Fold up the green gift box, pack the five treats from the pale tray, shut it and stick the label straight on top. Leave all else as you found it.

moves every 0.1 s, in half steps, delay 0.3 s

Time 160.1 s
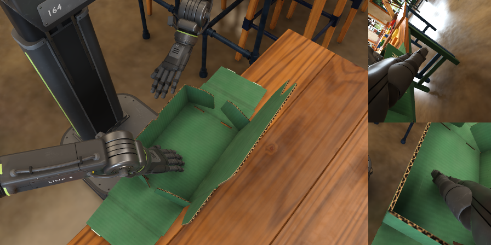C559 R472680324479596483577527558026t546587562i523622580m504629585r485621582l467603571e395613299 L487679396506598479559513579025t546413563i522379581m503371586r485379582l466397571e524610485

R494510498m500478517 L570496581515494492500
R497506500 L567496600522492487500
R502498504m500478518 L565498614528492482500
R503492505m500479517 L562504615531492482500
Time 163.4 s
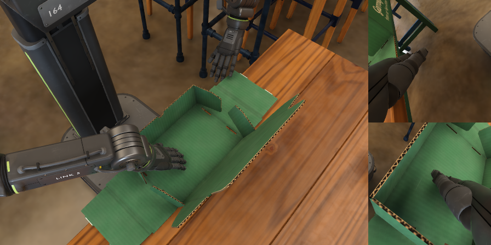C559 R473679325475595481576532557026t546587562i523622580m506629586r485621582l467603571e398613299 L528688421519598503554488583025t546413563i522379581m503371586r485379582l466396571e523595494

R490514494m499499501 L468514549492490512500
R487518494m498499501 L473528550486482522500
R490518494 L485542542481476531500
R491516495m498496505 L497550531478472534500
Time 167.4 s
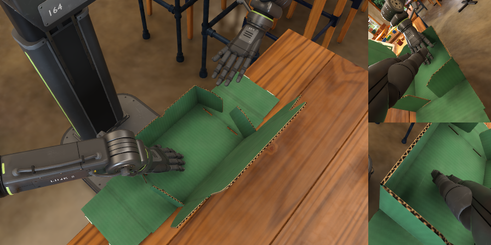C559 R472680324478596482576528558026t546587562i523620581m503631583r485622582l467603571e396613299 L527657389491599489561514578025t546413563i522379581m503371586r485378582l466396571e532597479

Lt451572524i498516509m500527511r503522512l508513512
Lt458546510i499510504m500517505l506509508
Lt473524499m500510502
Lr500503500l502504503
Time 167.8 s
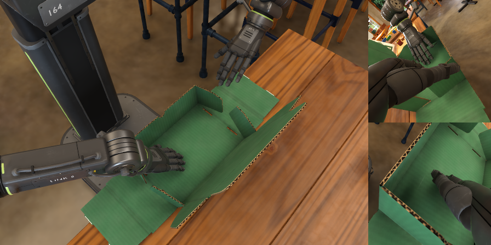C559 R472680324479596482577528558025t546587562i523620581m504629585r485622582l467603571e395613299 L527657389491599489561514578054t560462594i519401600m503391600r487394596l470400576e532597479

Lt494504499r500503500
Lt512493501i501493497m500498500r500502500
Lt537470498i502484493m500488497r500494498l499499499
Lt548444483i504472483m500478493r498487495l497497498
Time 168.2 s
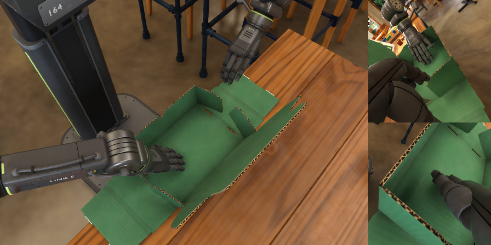C559 R472680324479596482577528558025t546587562i523620581m504629585r485622582l467603571e395613299 L527657389491599489561514578081t516509604i518414605m503409605r489408602l476411585e532597479

Lt531428467i504471478m500470485r497476486l494491493
Lt498433462i503482484r497479485l491484486
Rm500473520 Lt483458475m500488491r498485488l493489489
Lt484481489i501496495m500494494r499492492
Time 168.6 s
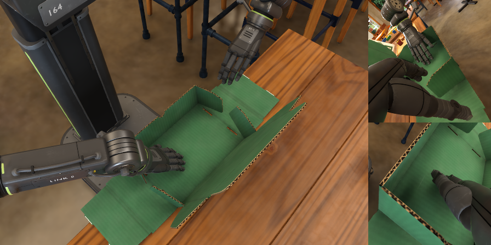C559 R472680324479596482577528558025t546587562i523620581m504629585r485622582l467603571e395613299 L527657389491599489561514578072t552482601i520399598m503397603r489403600l475412586e532597479

Lt493493496m500495495r499496496l499498498
R488514495 L499502504500498500500t495496498i500497496l499497497
R479514503 L507518538500494500500
R471514512 L514538576500488500500l499498498
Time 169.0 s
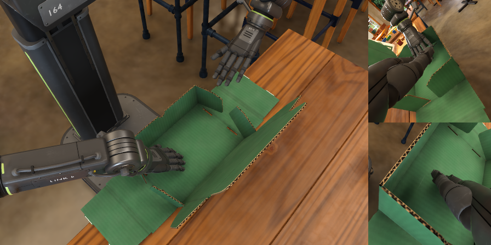C559 R472680324479596482577528558025t546587562i523620581m504629585r485622582l467603571e395613299 L527657389491599489561514578025t552416564i522383586m503374589r486380584l467400574e532597479

R463514521 L522552606500482500500l500499498
R462514523 L522558619500480500500t501500500l500499498
R475516510m504475518 L525558622501480498500l500501500
R490516496 L525560622501482498500
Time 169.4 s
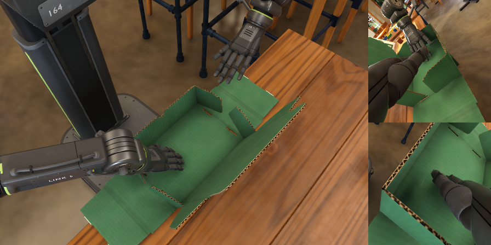C559 R471680325479596482577527558025t546587562i523620581m500629586r485622582l467603571e394613299 L528659393492599488559514580024t547413562i522382585m503371585r485379582l466397572e530596483

R497516492m507477518 L526560620503482500500l500500501
R497516492m507477517 L526560620503480500500t499500500l500500501
Rm507478517 L526560620503480500500
Rm507478516 L524556616501482498500
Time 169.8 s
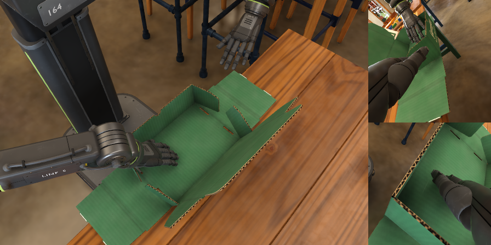C559 R468680327479596482577527557024t546587562i523620581m497626588r485622582l467603571e392613299 L532669414493599487550515586024t548413562i522382585m503371585r485379582l466397571e523592495

Rm507479516 L518540584501488498500
Rm508479515 Ll500500499
Rm508480515
Rm508481515 L499500502
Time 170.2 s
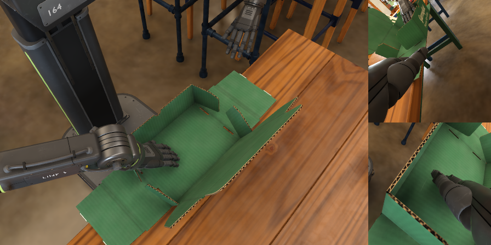C559 R469680327480596483577527557024t546587562i523620581m501626588r485622582l467603571e392613299 L536679433494599487540514591024t547413562i522382585m503371585r485379582l466397572e518588501

Rm508482514
Rm508482514
L493518496500492500500
Rm508482514 L482554493500482500500l500500501
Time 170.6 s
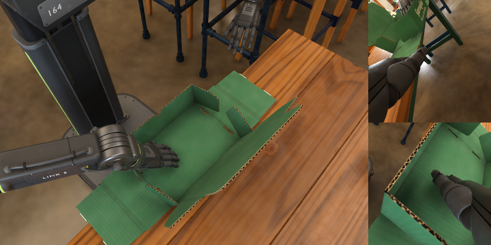C559 R469680326479596483578527557024t546587562i523620581m502627588r485622582l467603571e392613299 L538682439495599487537514592024t547413562i522382585m503371585r485379582l466397571e518588502

L473578482500474500500
Rm509483513 L468582473500472500500
L466564460500474500500
Rm509484513 L463536447501480498500e495542493
Rm508484512 L460512439l500500499e493536496
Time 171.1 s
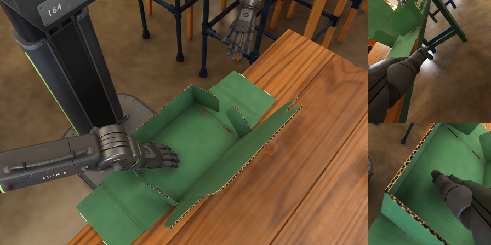C559 R469680326479596483578527557024t546587562i523620581m503627588r485622582l467603571e392613299 L536689438496599487530514594024t547413562i522382584m503371585r485379582l466397572e519591500

Rm508485512 L457498437498494499500
L460482445i500498497
L473456461498500499500
L491428474500506500500
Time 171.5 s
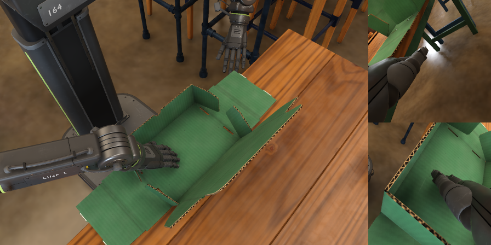C559 R469680326479596483578527557024t546587562i523620581m503627587r485622582l467603571e392613299 L530697430497599487518513597024t547413562i522382584m503371585r485379582l467397572e519598498

Rm509485513 L514410475500514500500
L527404465500524500500
Rm509485513 L536404452500532500500l500500501
Rm509485513 L538408438500540500500
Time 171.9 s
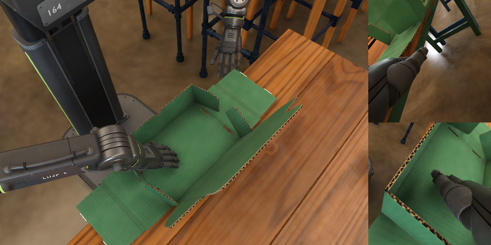C559 R469680326479596483578527556024t546587562i523620581m503628587r485622582l467603571e392613299 L525691423498599486518514597024t547413562i522382584m503371585r485379582l466397571e519597498

L534414427502542501500
Rm509485512 L526420417502544501500m500499499
L516426411500544500500
Rm508486512 L502432409500540500500m500498497l500500499
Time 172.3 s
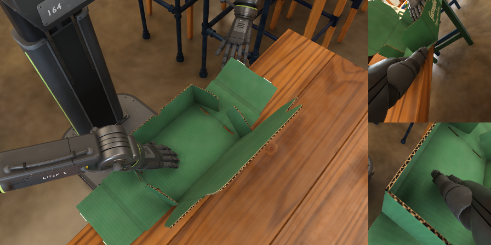C559 R469680326479596483578527556025t546587562i523620581m504628586r485622582l467603571e392613299 L530676416496599487534514593024t547413562i522382584m503372587r485379582l466397572e521592498

L479442411500530500500m500498498
L461454419500520500500m500497497
L451468434m500497497
L457480452m500497496
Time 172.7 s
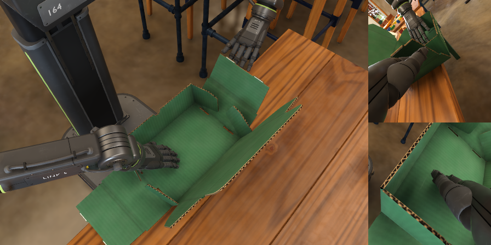C559 R469680326479596483578527556024t546587562i523620581m504628586r485622582l467603571e392613299 L534663402492599489556514582023t547413562i522382584m504373588r485379582l467397572e526598488

L471490472499502502500
Lm500499498l500500501
Lm500499498
Lm500498496
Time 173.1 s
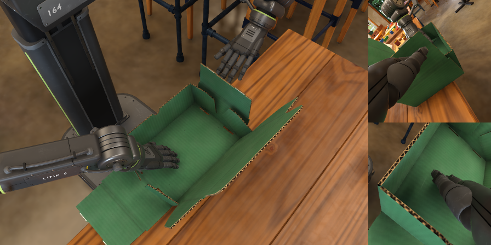C559 R469680326479596483578527556025t546587562i523620581m504629586r485622582l467603571e392613299 L528657390491599490563513577024t547413562i522382584m504371585r485379582l466397571e530602480

hold
Rm508486513 Lm500497495
Lm500497495l500500499
Lm500497494
Rm508486512 L499500502m500497494
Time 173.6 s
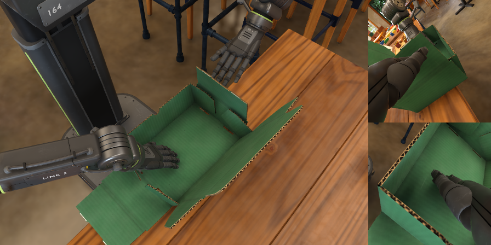C559 R469680326479596483578528556025t546587562i523620581m504629586r485622582l467603571e392613299 L526657388491599489563514576024t547413562i522381584m504372587r485379582l466397572e530602479

Rm508487512 Lm500497493
Lm500496492
Lm500496492
Rm508488511 Lm500499496l500500501
Lm500499497
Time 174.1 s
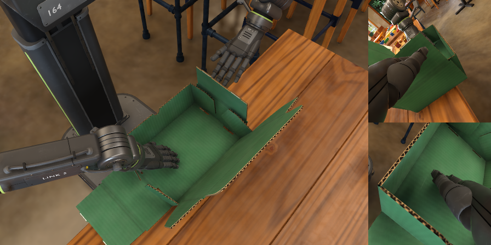C559 R469680326479596483578527556025t546587562i523620581m504629586r485622582l467603571e392613299 L526657388491599489563514576025t547413562i522381584m503370585r485379582l466397571e530602479

Li501498497m500502505
Lt506504503i500500501m500502506
Lt518523514i498509508m500508510r501503503
Lt514547530i497521517m500524519r502512511l502504504
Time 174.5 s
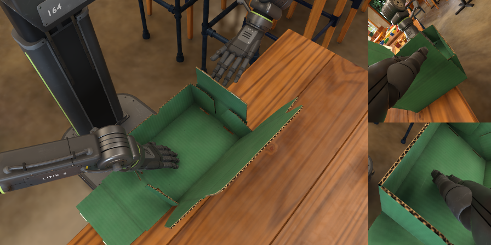C559 R469680326479596483578527556025t546587562i523620581m504629586r485622582l467603571e392613299 L526657388491599489563514576025t547413562i522381584m503369579r485379582l466397572e530602479

Rm507488511 Lt490568537i497522516m500532519r503520515l506509509
Lt452575528i498516510m500530513r503523514l508510510
Lt456549514i498512506r502514508l508512510
Rm507487511 Lt469528500m500509501r501512505l504507506
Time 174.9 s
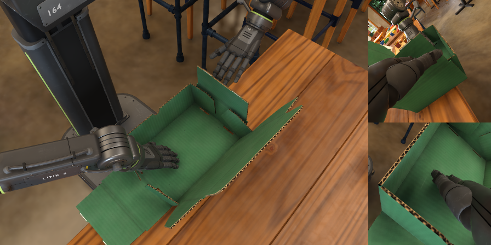C559 R469680326479596483578527556025t546587562i523620581m504629586r485622582l467603571e392613299 L526657388491599489563514576037t563434577i520391593m503380593r486383587l467398573e530602479

Lt488512497m500504500r501507502
Lt494506498
Rm507487511 Lr500501500
Rm507486512
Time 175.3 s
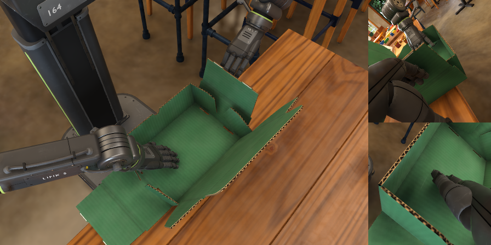C559 R469680326479596483578528556025t546587562i523620581m504629585r485622582l467603571e392613299 L526657388491599489563514576081t519505605i518410604m503410605r489406601l476411585e530602479

Rm507487512
Rm507488511 Lm500499500
hold
Rm507487512
R496508505 Lm500499500
R503498508
R509478511 Lm500499500
R509454511m507488511
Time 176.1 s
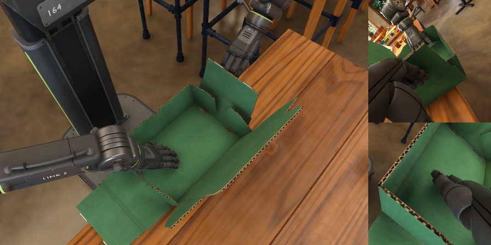C559 R469680326478596483578528556025t546587562i523620581m504629585r485622582l467603571e392613299 L526657388491599489563514576081t513511603i518411604m503411605r489410602l476413586e530602479

R506430508496498507500 Lm500499499
R505408504499502504500m500499501
R502404501504510501500m495507494 Lm500499500
R501416496514524496500m494509492 Lm500499500
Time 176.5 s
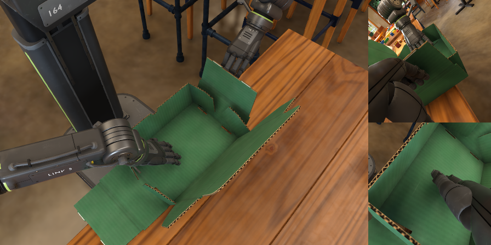C559 R470676327476595481576531557019t546587562i523620581m510618596r485622582l467603571e395612299 L526657388491599489563514576081t513511603i518411604m503411605r489410602l476413586e530602479

R501436493523540491500m495508492
R499456492530554486500m498506494
R501468490534564485500
R499474489538568483500
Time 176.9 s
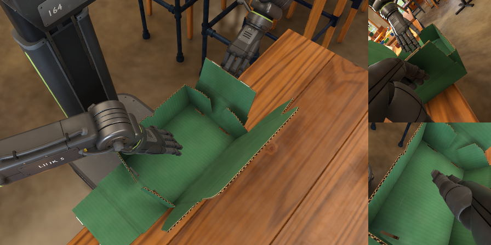C559 R471661328475596487581528552022t546587562i523620581m505624590r485622582l467603571e394607297 L526657388491599489563514576081t513511603i518411604m503410605r489410602l476413586e530602479

R501476490538570483500
R499476492538570483500
R499478492538570483500
R497478492537570482500
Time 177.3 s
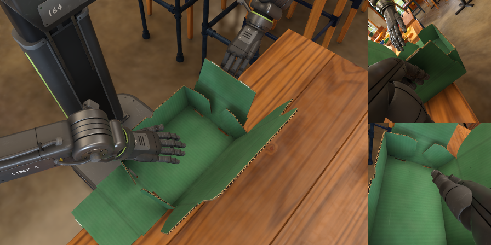C559 R472655327483598514596513523025t546587562i523620581m504629586r485622582l467603571e386606297 L526657388491599489563514576081t513511603i518411604m503410605r489410602l476413586e530602479

R497478492538570480500
R497478495538570480500
R497478497540570481500
R497478497538570483500
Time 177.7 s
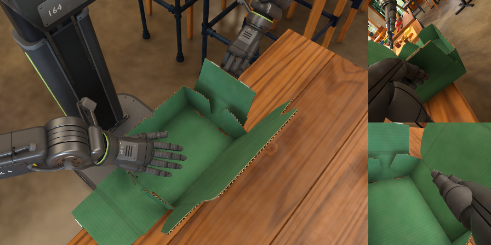C559 R472651326504593538599502484025t546587562i523620581m504629586r485622582l467603571e375606298 L526657388491599489563514576081t513511603i518411604m503410605r489410602l476413586e530602479

R497480497540570481500 Lm500500501
R497480497540570481500
R498482499536562483500 Lm500501500
R499486502523542488500
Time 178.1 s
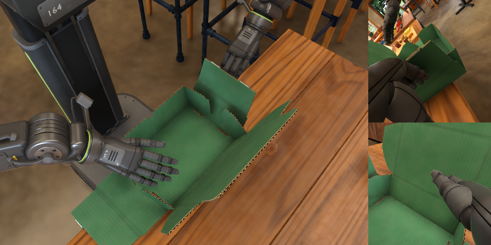C559 R473647325531581550585501447025t546587562i523620581m504629586r485622582l467603571e366606301 L526657388491599489563514576081t513511603i518411604m503410605r489410602l476413586e530602479

R500492500
hold
hold
hold
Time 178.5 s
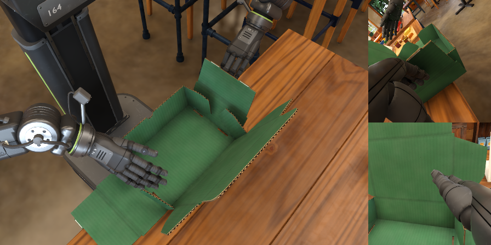C559 R474644325553568550564506423025t546587562i523620581m504629586r485622582l467603571e361609305 L526657388491599489563514576081t513511603i518411604m503411605r489410602l476413586e530602479

hold
Lm499499500
R497500503
R496500502
Lm500499500
R496498502
hold
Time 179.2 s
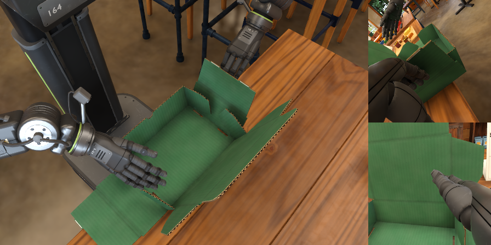C559 R474644325555568550563506422025t546587562i523620581m504629586r485622582l467603571e361610305 L526657388491599489563514576081t513511603i518411604m503410605r489410602l476413586e530602479

hold
Lm501500499
R499500502
hold
Rt508496501i499499501
Rt523474512i498497504m500496503r501499501
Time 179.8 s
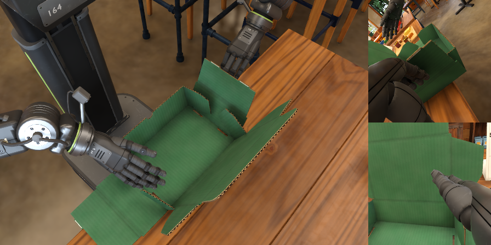C559 R473644325554568550563506422025t546587562i523620581m504629586r485622582l467603571e361610305 L526657388491599489563514576081t513511603i518411604m503410605r489410602l476413586e530602479

Rt521445526i496493506m499493503r502496503l502500501
Rt496421532i496491507m499485504r503495503l505501500 Lm500500501
Rt457414519m500487502r503492504l507501500
Rt446434502l505502499
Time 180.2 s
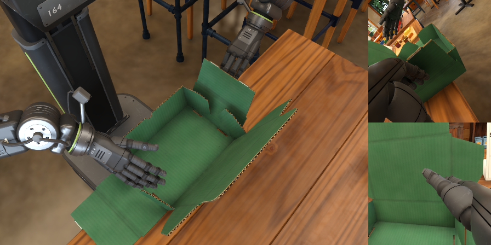C559 R473644325554568550563506422037t563573570i521618584m504626588r486621583l467603571e361610305 L526657388491599489563514576081t513511603i518411604m504410605r489410602l476413586e530602479

Rt461462491r501496501l503501498
Rt482485491m500499500
Rt495495495
Rt496499498 Lm499500500
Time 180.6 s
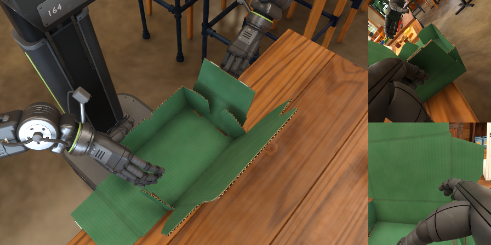C559 R473644325554568550563506422081t524478596i518610590m504611591r489612588l473604571e361610305 L526657388491599489563514576081t513511603i518411604m504410606r489410602l476413586e530602479

Rt499499499
hold
Lm500500499
hold
hold
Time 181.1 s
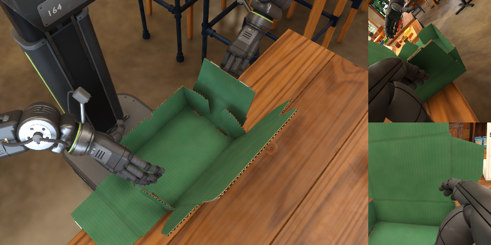C559 R473644325554568550563506422081t513469589i518610590m504610591r489611587l475604572e361610305 L526657388491599489563514576081t513511603i518411604m503410606r489410602l476413586e530602479

Lm500499500
hold
hold
hold
hold
Lm501500500
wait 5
Lm499500500
hold
hold
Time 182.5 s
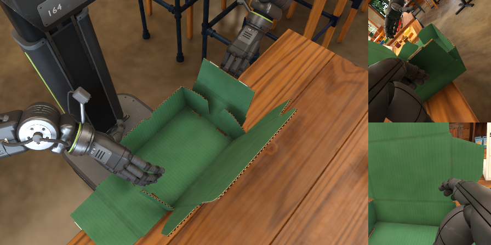C559 R473644325554568550563506422081t513469589i518610590m504610591r489611587l474605571e361610305 L526657388491599489563514576081t513511603i518411604m503410605r489410602l476413586e530602479

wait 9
R488524492500498500500
R480548483500494500500e486488501 Lm501500500
R480566483
R486564488
R493552496
R496536502 Lm499500500
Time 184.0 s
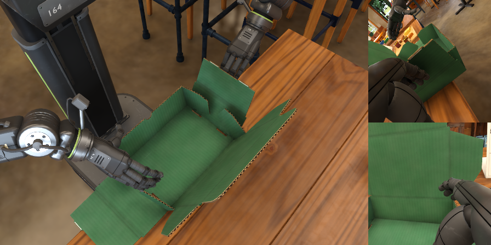C559 R472649324553568551564506424081t513469589i518610590m504610591r489611587l474605570e360609305 L526657388491599489563514576081t513511603i518411604m504410605r489410602l476413586e530602479

R495524503
R492516509
R488512511
R487510512 Lm500499500
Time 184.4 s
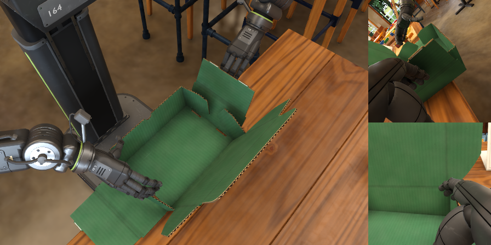C559 R471657323553567551565506424081t513469589i518610590m504610591r489611587l474605570e359611307 L526657388491599489563514576081t513511603i518411604m504411605r489410602l476413586e530603479

R485508514
R485508514
R484510515
R485512514
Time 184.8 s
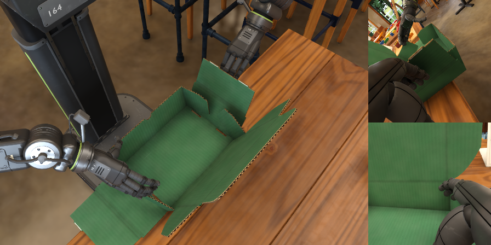C559 R469659324553568551565506424081t513469589i518610590m504610591r489611587l474605570e358612308 L526657388491599489563514576081t513511603i518411604m503410605r489410602l476413586e530603479

R485512514
R487512512498500499500
R489514509492500493500
R492516506485500490500
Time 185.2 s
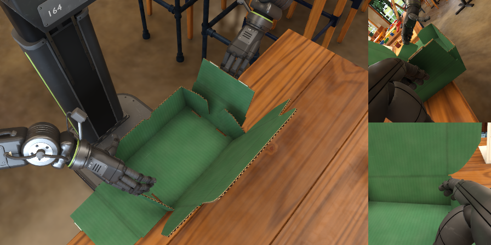C559 R467661326553568551565506424081t513469589i518610590m504610591r489611587l474605570e357612309 L526657388491599489563514576081t513511603i518411604m503410605r489410602l476413586e530603479

R493516505482498487500 Lm500501500
R495516503481498486500t500501501r500498502l500500501
R496512502484500488500t500503503i500498502m500499501
R499510502488502490500t500502502m500498502l501498503
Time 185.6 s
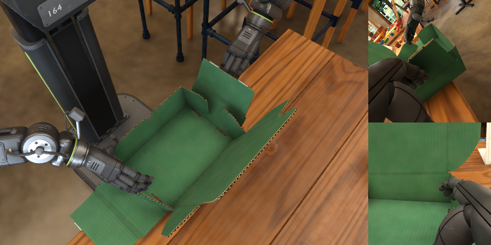C559 R466664328556568548565500424081t513469589i518610590m504610591r489611587l474605570e355614311 L526657388491599489563514576081t513511603i518411604m503410605r489410602l476413586e530603479

R500504500t499504503i500498502m500498501r500497503
R503502497t498513508i500493504m500496502r500495504l501497504 Lm500499500
R505500494498502499500t498523512i500487506m500493503
R505500494t499526512i500486506m500492503r500496503l501497503
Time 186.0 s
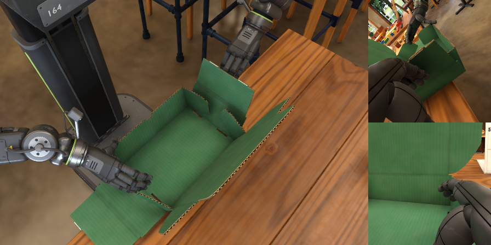C559 R465666328560568542565489425081t515470590i518608591m504609592r489609589l475603572e352619315 L526657388491599489563514576081t513511603i518411604m503411605r489410602l476413586e530603479

R507500495497502500500t499525509i500489504m500493502
R507500495t498513505i500497502m500498501
Rt497505502i500500501m500499502r500497502l500498502
Ri500500501m500499502r500498501l500499501
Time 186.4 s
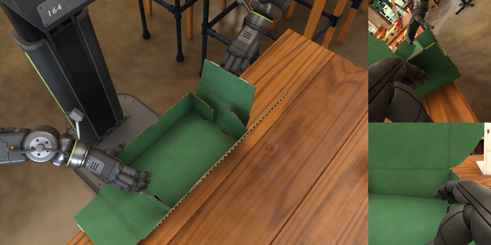C559 R466666327561568541564489424081t516490601i517594598m504601595r489604594l476600576e353620316 L526657388491599489563514576081t513511603i518411604m503410605r489410602l476413586e530603479

Rt499503500i500496502m500496503
Rt498479492i500508498m500502501
Rt499478492i500509497
hold
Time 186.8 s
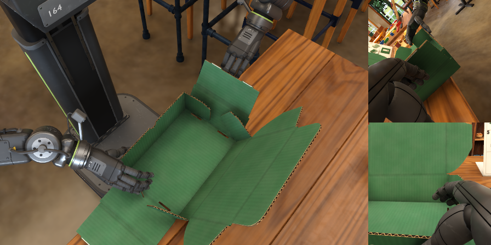C559 R467666326561569540564488424081t514499605i517592600m504599598r489601595l476598578e353620316 L526657388491599489563514576081t513511603i518411604m503410605r489410602l476413586e530603479

hold
hold
hold
hold
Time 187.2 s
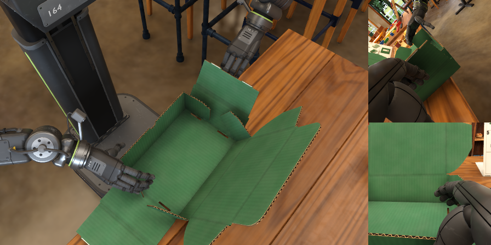C559 R467666326561569540564488424081t512479598i517600597m504601598r489601595l476598578e353620316 L526657388491599489563514576081t513511603i518411604m503410605r489410602l476413586e530603479

hold
hold
hold
hold
hold
hold
hold
hold
Lm500500499
hold
hold
hold
hold
hold
Lm500499501
hold
hold
hold
Lm500501500
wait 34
Lm500499499
hold
Lm500499500
hold
hold
hold
hold
hold
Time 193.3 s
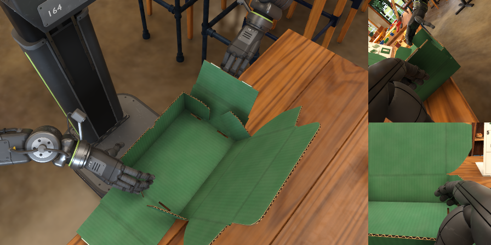C559 R467666326561569540564488424081t512478597i517601597m504601598r489601595l476598578e353620316 L526657388491599489563514576081t513511603i518411604m503410605r489410602l476413586e530603479

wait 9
R496474499503500503500
R500448494506496508500
R510424482513490522500
R523418470517482533500t500501501i500499501m500499501r500499501l500499501
R526428464509470532500t500503501m500499500r500498502l500498502
R523448464497456521500t500512505i500494503m500497501r500495504l500495504
R520470467483446507500t500503502i500496503m500496503r500497502l500497502
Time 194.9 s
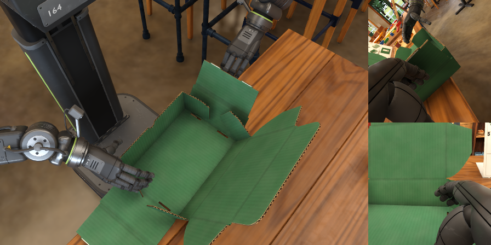C559 R467659325557570543566493425081t512478597i517601597m504601598r489601595l476598578e355614311 L526657388491599489563514576081t513511603i518411604m503410605r489410602l476413586e530603479

R517486468474440496500t500501501i500495503r500495503l500495504
R516494466469438489500i500495503m500496503r500495503l500496504
R516498466468438488500t500502501i500494503m500495503r500495503l500495504
R516500466468438488500t500507504i500495503m500495503r500494502l501495503
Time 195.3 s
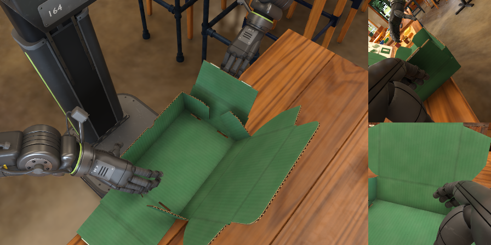C559 R471651320536577554580504440081t512485601i517596600m504598600r489597598l476594581e362604302 L526657388491599489563514576081t513511603i518411604m503410605r489410602l476413586e530603479

R516500469468438488500t500504502i500495502m500495502r500494501l500496502 Lm500501500
R515500471468438485500t500505502m500494501r500495500l500497502
R515498471468436485500t500506502i500495501m500493501r500495500
R515500471466436487500t500507502i500493501m500494501r500495500l500496502
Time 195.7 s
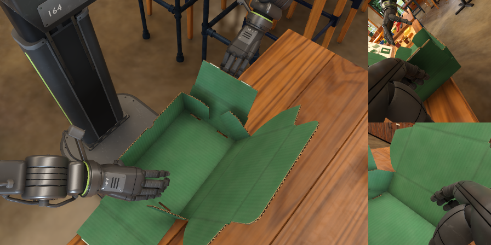C559 R473651314521584550596492472081t512486602i517590604m504593604r490591602l476588586e368603300 L526657388491599489563514576081t513511603i518411604m503410605r489410602l476413586e530603479

R515500471468438488500t500504500i500493500m500494500r500494500l500498501 Lm500499500
R514500472468438488500t500505500i500495500m500495500r500494500l500498501
R512502471468438488500t500506500i500496500m500495500r500494500l500497501e562506493
R512502471467438490500i500495500m500495500r500495500l501496502
